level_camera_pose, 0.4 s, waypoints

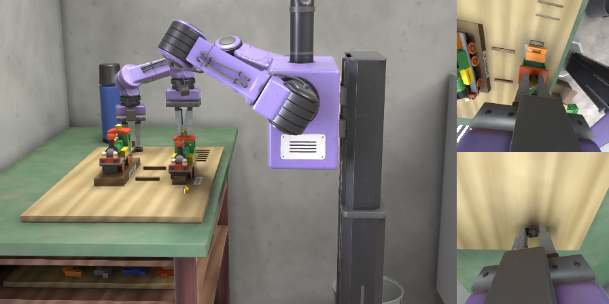R -326 470 2080, -1 100 1, -99 -1 -15, 28. L -133 384 1828, 0 100 1, 100 1 -8, 17. Base. Camera 526, 0 24 97, 100 2 0
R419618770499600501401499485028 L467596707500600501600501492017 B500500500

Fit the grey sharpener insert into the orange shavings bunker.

R418618770499600501401499485000 L467597707500600500600500491000
